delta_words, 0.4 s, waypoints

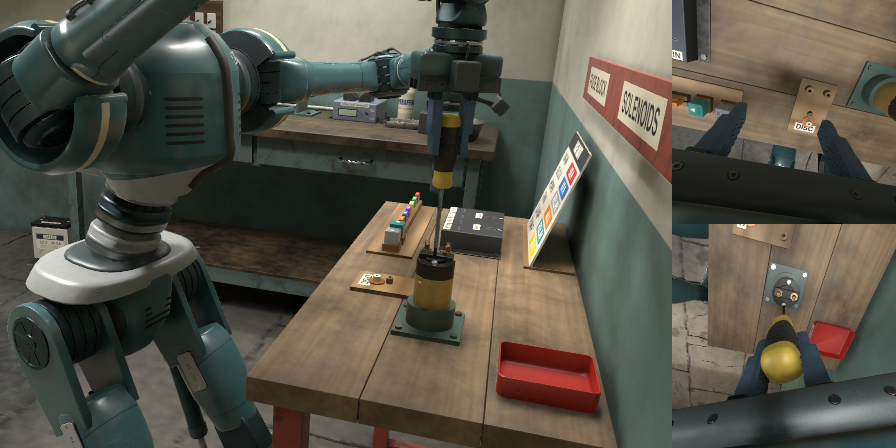R 159 148 861, 1 100 1, 98 -1 20, 29. L 193 246 1084, -1 100 1, -26 1 -97, 78. Base. Camera 428, 2 30 96, 100 -6 0

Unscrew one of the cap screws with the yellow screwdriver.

R right 0 cw 18 close 29 L right 0 B501499500
